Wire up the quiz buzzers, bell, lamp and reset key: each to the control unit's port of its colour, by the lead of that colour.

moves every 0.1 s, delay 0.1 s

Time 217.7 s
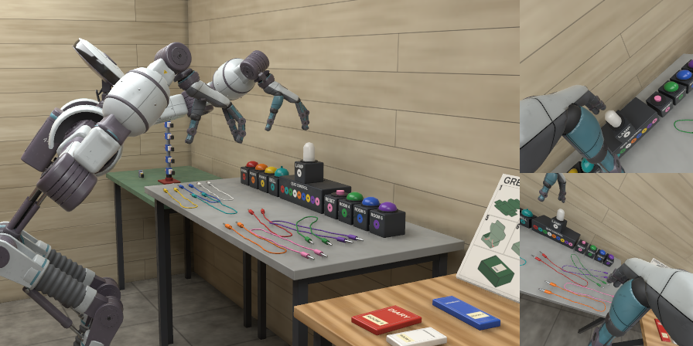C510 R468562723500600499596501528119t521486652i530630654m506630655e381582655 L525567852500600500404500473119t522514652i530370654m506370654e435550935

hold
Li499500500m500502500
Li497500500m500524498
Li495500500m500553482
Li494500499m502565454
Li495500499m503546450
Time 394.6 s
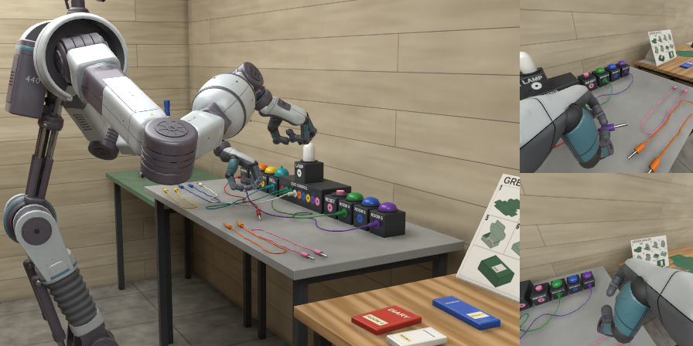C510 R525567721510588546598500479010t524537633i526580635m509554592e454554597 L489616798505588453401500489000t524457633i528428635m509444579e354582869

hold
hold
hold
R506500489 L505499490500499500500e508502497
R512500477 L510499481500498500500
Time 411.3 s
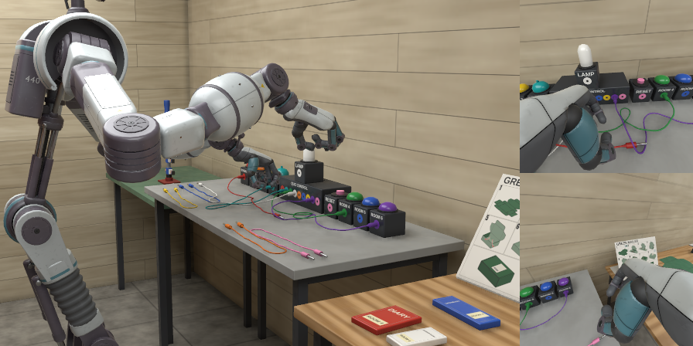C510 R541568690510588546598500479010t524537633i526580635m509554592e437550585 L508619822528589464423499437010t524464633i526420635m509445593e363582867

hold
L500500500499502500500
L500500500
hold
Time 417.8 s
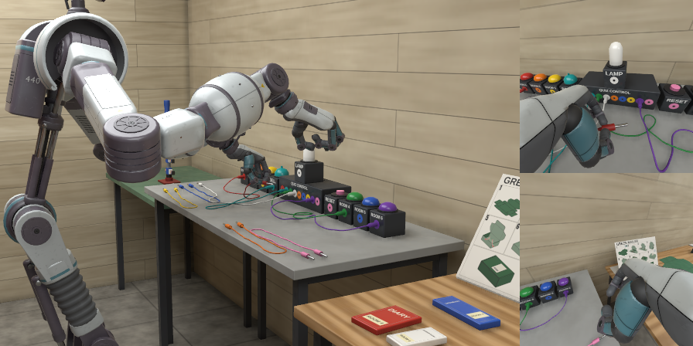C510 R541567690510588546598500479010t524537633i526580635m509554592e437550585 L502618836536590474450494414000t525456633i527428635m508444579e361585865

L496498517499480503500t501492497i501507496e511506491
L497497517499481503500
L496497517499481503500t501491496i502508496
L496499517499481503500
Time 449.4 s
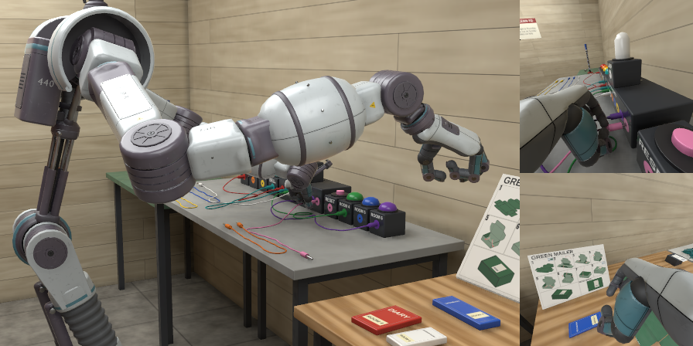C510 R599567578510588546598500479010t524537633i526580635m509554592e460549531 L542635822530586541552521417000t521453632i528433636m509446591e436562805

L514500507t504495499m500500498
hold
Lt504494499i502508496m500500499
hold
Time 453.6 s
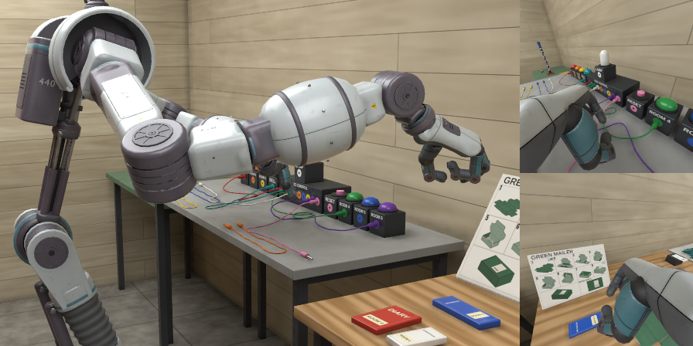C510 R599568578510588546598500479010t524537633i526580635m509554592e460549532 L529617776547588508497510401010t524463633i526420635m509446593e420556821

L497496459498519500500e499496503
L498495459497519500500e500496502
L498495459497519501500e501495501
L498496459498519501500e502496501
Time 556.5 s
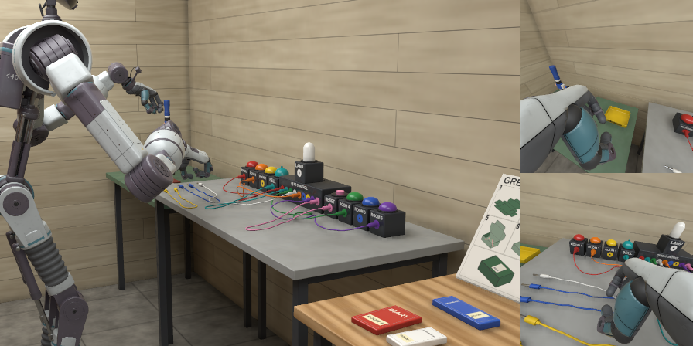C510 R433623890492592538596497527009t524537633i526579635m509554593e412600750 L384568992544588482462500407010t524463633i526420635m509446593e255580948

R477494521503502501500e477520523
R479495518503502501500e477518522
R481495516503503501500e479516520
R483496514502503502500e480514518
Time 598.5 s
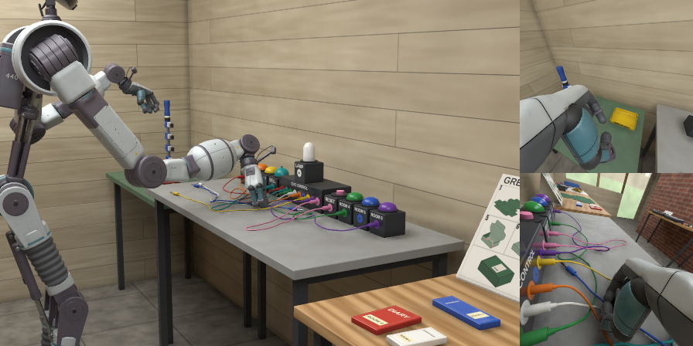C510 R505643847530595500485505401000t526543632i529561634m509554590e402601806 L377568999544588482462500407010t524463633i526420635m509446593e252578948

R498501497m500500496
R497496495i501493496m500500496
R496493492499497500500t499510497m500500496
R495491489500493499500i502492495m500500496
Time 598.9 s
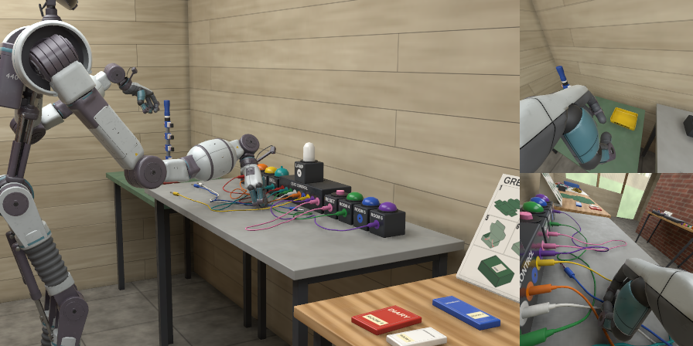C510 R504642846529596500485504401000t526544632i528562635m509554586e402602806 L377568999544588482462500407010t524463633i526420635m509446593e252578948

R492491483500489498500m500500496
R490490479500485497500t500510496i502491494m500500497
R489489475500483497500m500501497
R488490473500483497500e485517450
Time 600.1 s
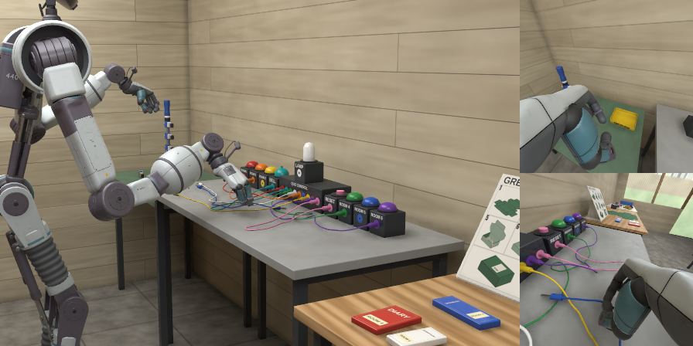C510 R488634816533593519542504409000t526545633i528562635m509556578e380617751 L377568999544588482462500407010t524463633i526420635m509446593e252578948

R482510478500494500500e481499465
R482511481500495500500e480499469
R481512482500495500500e479498472
R481513482500495500500
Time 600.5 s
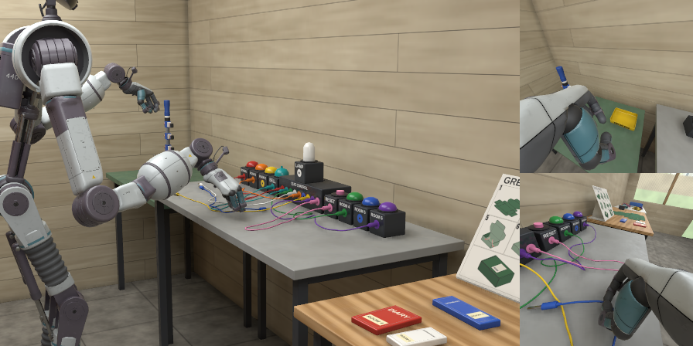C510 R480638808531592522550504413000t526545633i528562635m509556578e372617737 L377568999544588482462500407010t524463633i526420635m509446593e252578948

R483511483500496500500
R486510485500497500500
R491506491
R496503497500499501500
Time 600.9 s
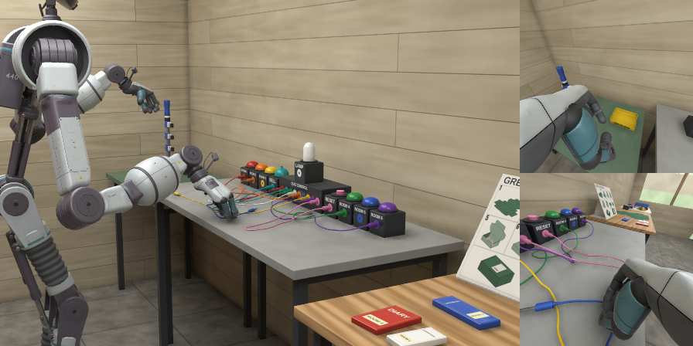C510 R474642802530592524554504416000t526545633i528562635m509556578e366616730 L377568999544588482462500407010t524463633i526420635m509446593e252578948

hold
Rt500508496i502492494
hold
Rt499509496i501491494
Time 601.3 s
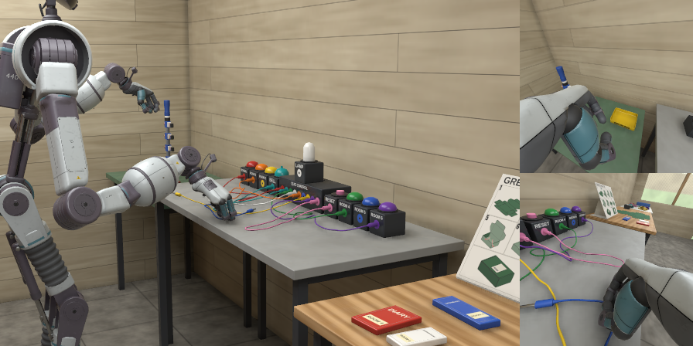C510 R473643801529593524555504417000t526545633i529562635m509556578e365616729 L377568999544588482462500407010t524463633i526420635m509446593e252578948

hold
hold
hold
hold
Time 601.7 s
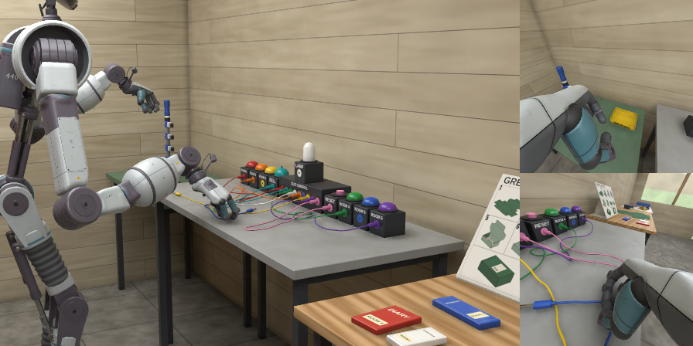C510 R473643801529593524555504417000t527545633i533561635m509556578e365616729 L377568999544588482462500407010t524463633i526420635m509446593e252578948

hold
hold
hold
R501491497500498499500
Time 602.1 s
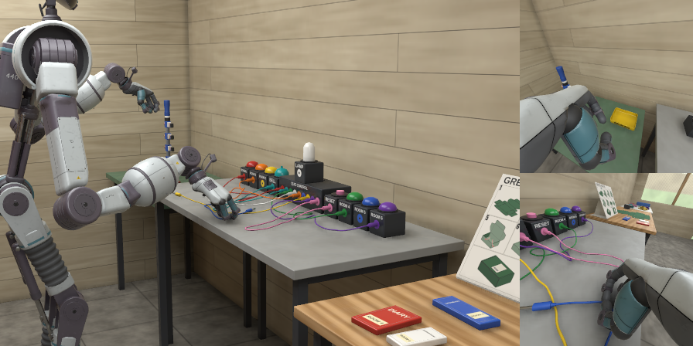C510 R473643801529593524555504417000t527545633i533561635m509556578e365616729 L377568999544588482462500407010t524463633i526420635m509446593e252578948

R503480494500497499500e506494487
R504470491501495499500t498508496i497493495e509492483
R504467490501495499500t498505498i497496497e509491483
R504466490501494499500i498496497e509490483
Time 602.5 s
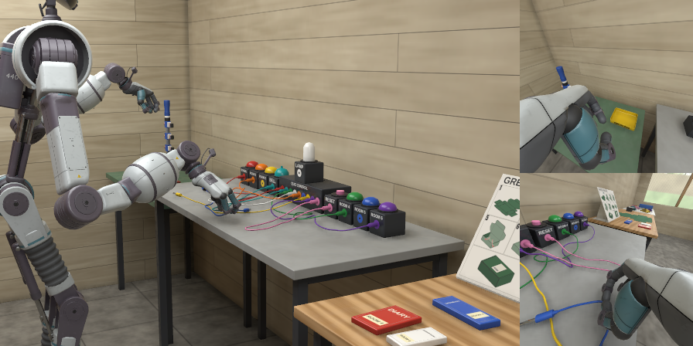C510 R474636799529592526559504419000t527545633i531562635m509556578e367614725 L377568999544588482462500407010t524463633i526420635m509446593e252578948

R505467489501494499500e508489481
R505482484501492499500e502488475
R506499480501492499500e495487471
R506513480501493500500
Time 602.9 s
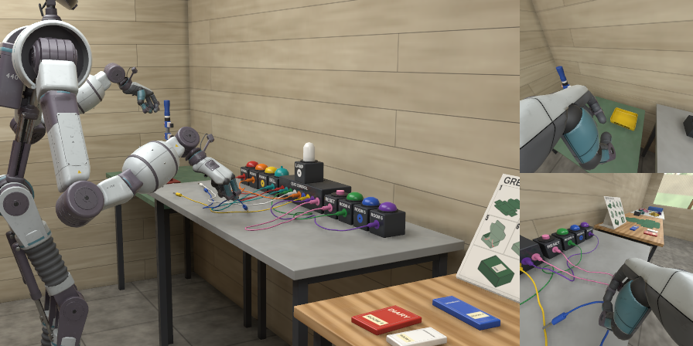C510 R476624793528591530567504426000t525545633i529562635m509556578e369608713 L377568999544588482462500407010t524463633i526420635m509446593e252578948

R506519483500494500500
R504524485500495500500
R504524486500495499500
R504524486500495499500t500506497i501494496e490491483
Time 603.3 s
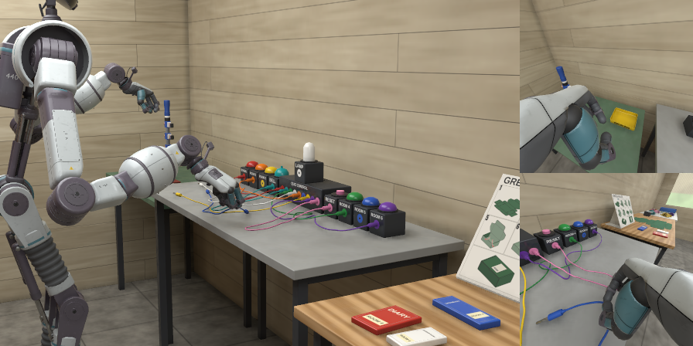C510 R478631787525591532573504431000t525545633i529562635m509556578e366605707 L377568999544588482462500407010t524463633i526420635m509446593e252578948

R503524486500496499500t500507497i501493495e492491484
R504521486501496500500i501492495
R503518488500496500500t500508497m500500501
R502510493t500504498i500498497m500499504
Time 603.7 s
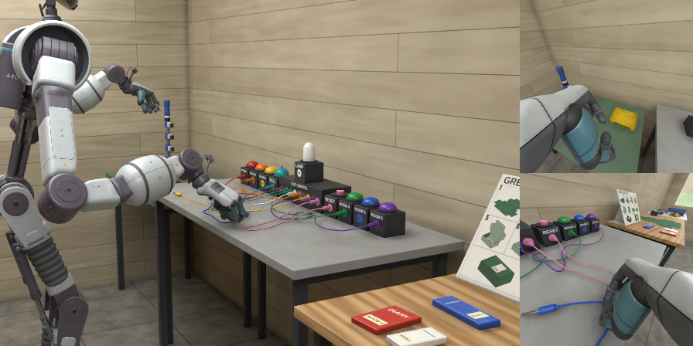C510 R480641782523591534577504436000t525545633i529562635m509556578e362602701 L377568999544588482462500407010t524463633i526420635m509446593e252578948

Rt500496499i499510499m500500507
Rt499490501i498517500m500498510
Rt499489502i498516501m500499505
Rt499490501i498511501m500500507
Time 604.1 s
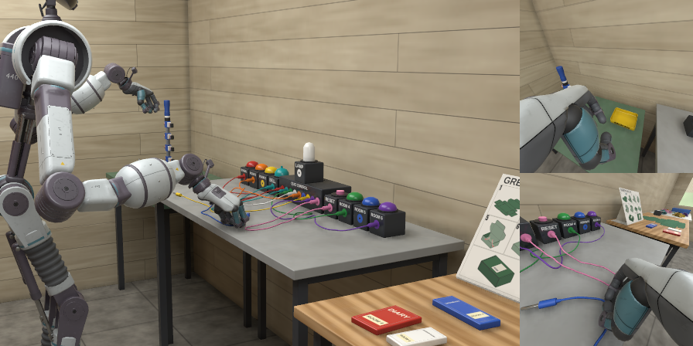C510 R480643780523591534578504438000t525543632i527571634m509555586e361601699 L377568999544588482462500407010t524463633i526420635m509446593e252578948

Ri499507501m500500505
Rt499495501i499505501
R500500501t500498500i500502501
R500493500t500504499i500496499m500500498
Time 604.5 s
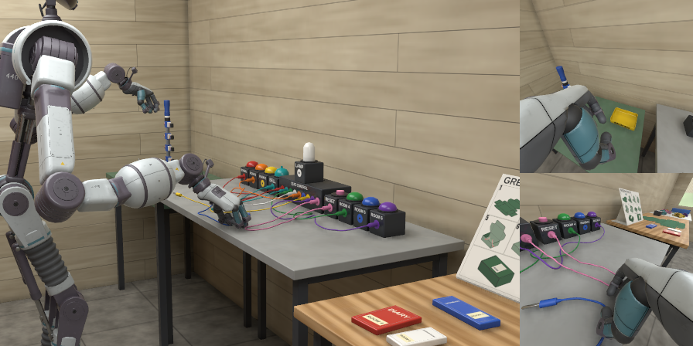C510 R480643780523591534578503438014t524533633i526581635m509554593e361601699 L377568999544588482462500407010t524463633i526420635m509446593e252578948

R500484500t501509498i501492498m500499496
R501476500t501510497i501491497
R501472502t501505499i501496499m500500496e509494495
R502467506501497499500t499496502i499505502m500501504e513492493
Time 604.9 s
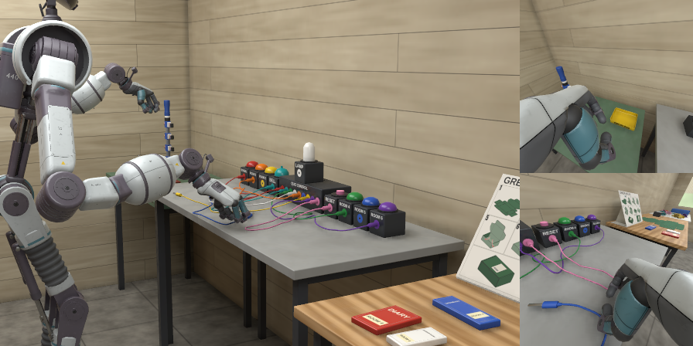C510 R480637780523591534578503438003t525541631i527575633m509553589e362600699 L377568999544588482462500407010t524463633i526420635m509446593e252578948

R503464512501494498500m500500503e515491493
R503471519502490497500m500501504e514492494
R505477525503487496500e514492495
R504487522503488497500e510494497
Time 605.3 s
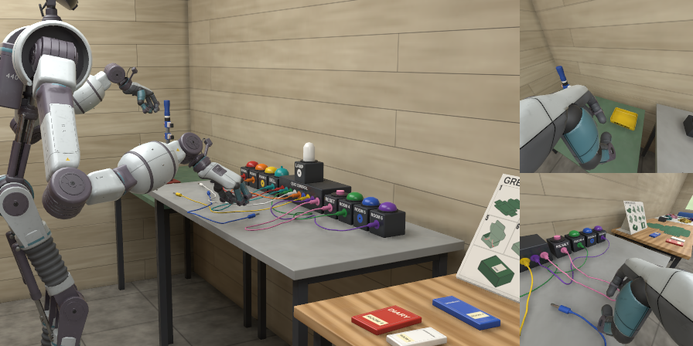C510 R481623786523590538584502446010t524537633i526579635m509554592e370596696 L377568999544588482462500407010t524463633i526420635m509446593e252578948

R504491516502492497500e507496498
R502495508501496498500
hold
hold
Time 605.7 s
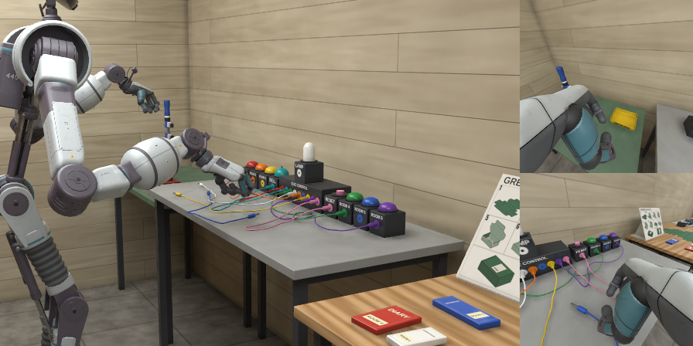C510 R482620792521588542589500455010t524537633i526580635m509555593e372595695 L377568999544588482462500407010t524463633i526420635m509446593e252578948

hold
R503503507501503501500
R507507514501507501500
R512511521501511501500
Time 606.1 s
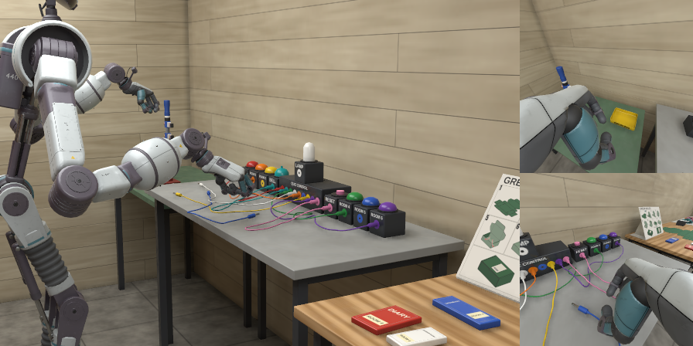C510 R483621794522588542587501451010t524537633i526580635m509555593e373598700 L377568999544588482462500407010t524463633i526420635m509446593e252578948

R515514525500514502500
R515521529500515502500
R514527527500514501500e508523549
R508533518500509501500e501515531
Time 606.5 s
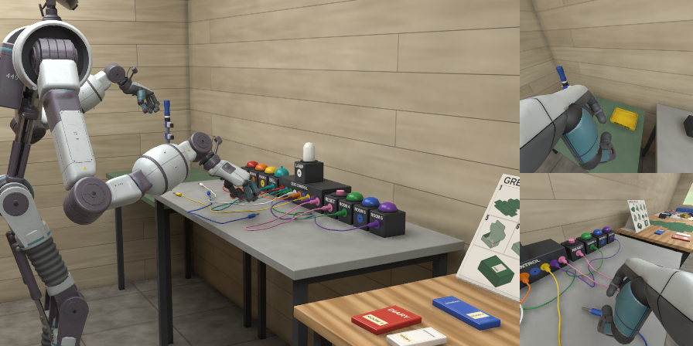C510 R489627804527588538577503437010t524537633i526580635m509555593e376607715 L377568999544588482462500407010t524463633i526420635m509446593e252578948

R503534508500504500500e494508514
R500529501e492504504
R500521499
R500516499
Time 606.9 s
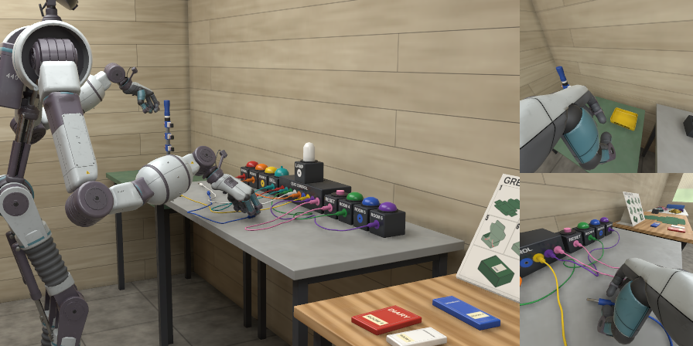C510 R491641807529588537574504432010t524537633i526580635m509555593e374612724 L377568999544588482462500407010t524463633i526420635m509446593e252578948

R500513500
R499508500
Rt500503500i500499501
Rt500506500i500496501
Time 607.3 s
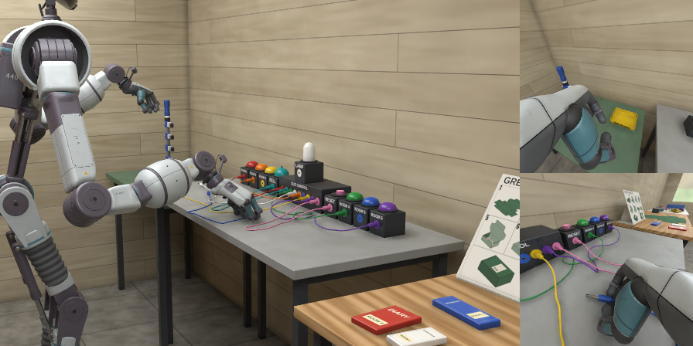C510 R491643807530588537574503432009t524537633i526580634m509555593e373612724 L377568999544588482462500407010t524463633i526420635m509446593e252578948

hold
Ri500496501
R499505501i500496501
Ri500496501
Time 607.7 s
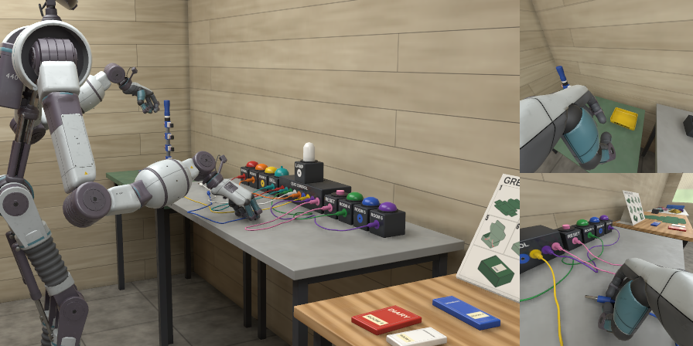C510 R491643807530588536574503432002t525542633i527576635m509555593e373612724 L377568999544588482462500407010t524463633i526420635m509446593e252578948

Rt499502501i500496501
Rt500499500i500499500
Rt500503498i500497498m500500497
Rt500506497i501494497m500499496
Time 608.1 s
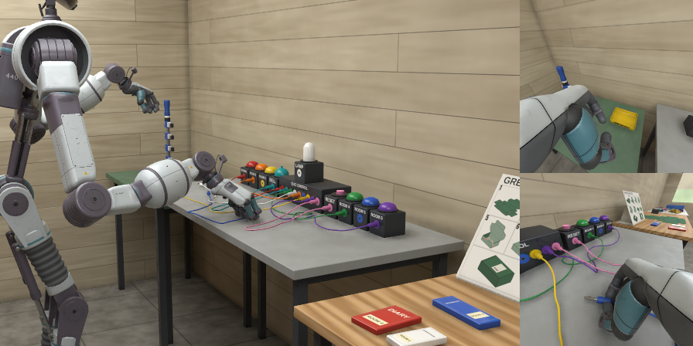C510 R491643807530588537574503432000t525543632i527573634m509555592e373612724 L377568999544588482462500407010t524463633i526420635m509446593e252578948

R499504501t500507497m500500496
R500499500t500507498i501494498m500500496
R500492500i501494498m500500496
R500481500i501493498m500500496e506497498
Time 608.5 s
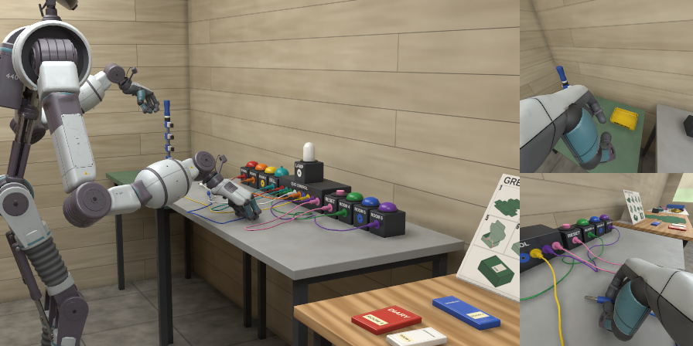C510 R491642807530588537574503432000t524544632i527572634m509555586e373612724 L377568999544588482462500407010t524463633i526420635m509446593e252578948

R500471500500500499500t501505498i501495498m500500496e509496498
R500465500499500499500t500503499i500498499m500500496e511496499
R500464500498500499500m500500496e512496500
R500467501t501503499i501497499e512496501
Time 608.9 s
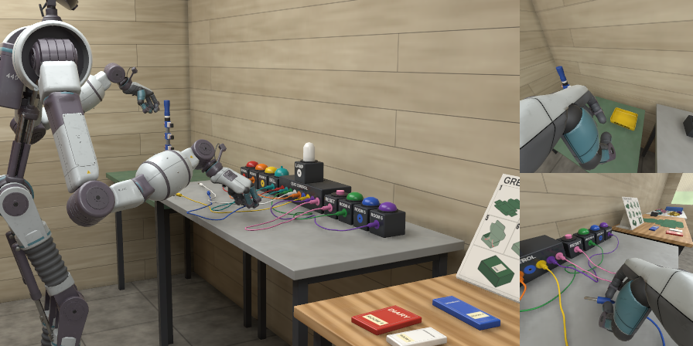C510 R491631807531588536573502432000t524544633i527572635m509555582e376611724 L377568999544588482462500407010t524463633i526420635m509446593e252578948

R500475500499500499500m500501498e509496500
R500486500
Rm500501499
hold
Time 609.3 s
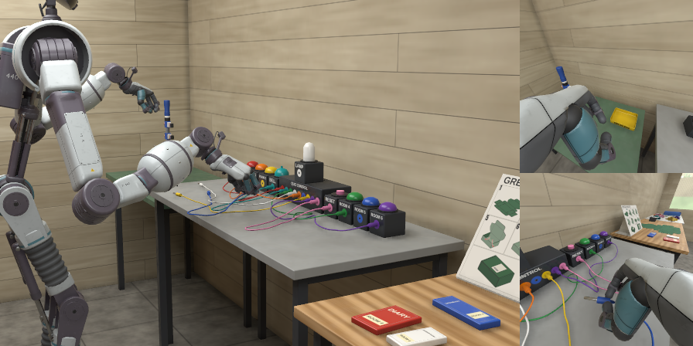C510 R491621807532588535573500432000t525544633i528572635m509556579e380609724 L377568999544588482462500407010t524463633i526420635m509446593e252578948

hold
hold
R506497508499504501500
R513493516498508501500
R521489528497512501500t501504499i500496499
